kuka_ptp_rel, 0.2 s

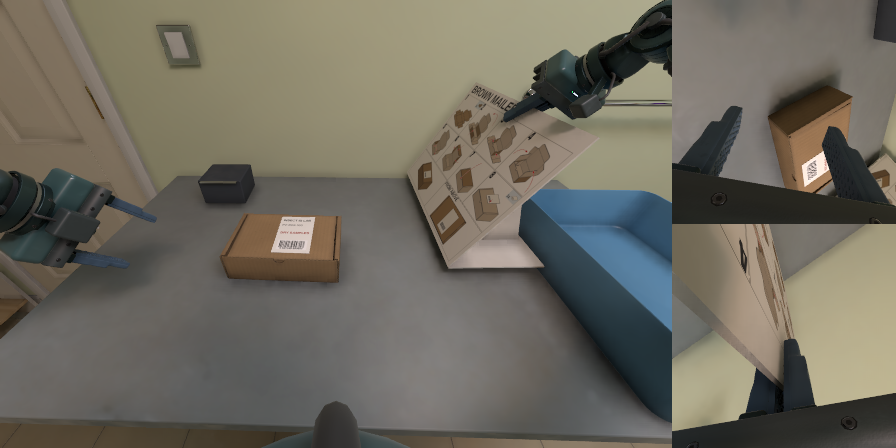R joints 112 51 -97 60 -66 61 18, 668 -359 270, 64 35 -68, 1 88 47, 3. L joints 118 89 -105 125 -89 66 -80, 429 324 149, 52 -25 -82, 72 -39 57, 70. Torso joints 300. Base. Head 0 38. Camera 116 0 421, 79 0 -61, 0 -100 0

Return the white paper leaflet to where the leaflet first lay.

R: PTP_REL {A1 0.17, A2 0.19, A3 0.08, A4 0.55, A5 -0.21, A6 -0.21, A7 0.48}
R: GRIP(0.0)
